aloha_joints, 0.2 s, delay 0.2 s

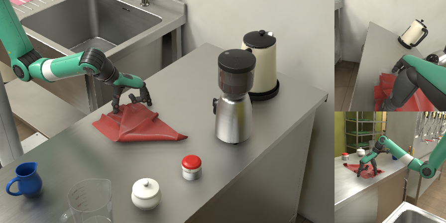R joints -9 15 102 28 -92 -45, 606 192 919, 0 -1 -100, 48 88 -1, 75, tips 21 -7 153, 21 123 154, 9 54 93. Camera 1729 -768 2027, -55 56 -61, 73 68 -4
[-0.152, 0.257, 1.781, 0.493, -1.606, -0.791, 0.63, 0.021, -0.007, 0.153, 0.021, 0.123, 0.154, 0.009, 0.054, 0.093]

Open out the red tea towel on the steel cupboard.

[-0.150, 0.267, 1.801, 0.498, -1.630, -0.778, 0.60, 0.022, -0.003, 0.154, 0.021, 0.123, 0.154, 0.009, 0.054, 0.092]
